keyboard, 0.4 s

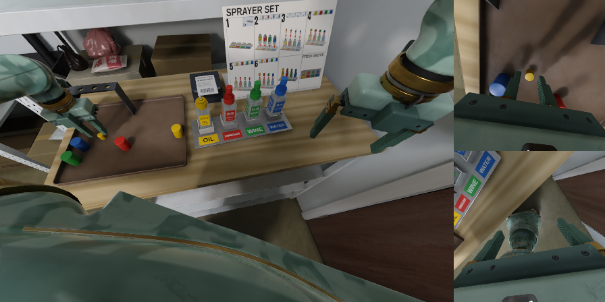R 244 256 178, 0 100 -1, 95 0 -31, 110. L -450 418 318, 1 100 0, 97 -1 23, 34. Base. Head 18 60. Camera 458, 0 87 50, 100 0 0

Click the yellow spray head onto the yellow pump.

L> f16
